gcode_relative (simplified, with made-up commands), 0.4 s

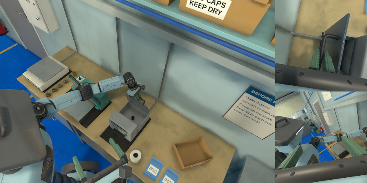R 341 -60 1520, -45 88 -13, 88 42 -21, 110. L 592 475 978, 35 -21 -91, -71 -69 -12, 10. Camera 427 -250 2078, 12 58 -81, 99 -15 3

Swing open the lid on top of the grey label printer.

T2 G91 G1 X15.5 Y13.7 Z-3.1 A0.6 B-0.8 C-0.2 S20.3
